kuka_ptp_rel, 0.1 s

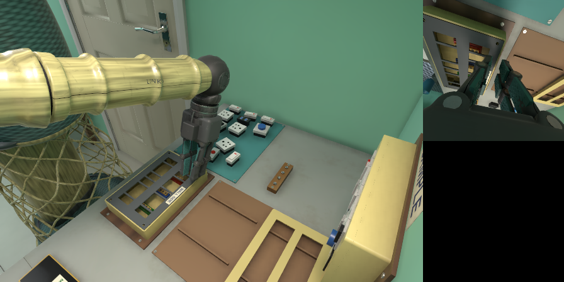R joints 105 28 67 103 -81 -92 -4, 699 -93 861, -9 -34 -94, 97 -26 0, 17. Torso joints 562. Camera 924 -485 1321, -31 70 -64, 93 37 -4

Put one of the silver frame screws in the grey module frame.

PTP_REL {A1 -0.77, A2 -1.39, A3 0.81, A4 -3.08, A5 0.22, A6 0.83, A7 -1.37}
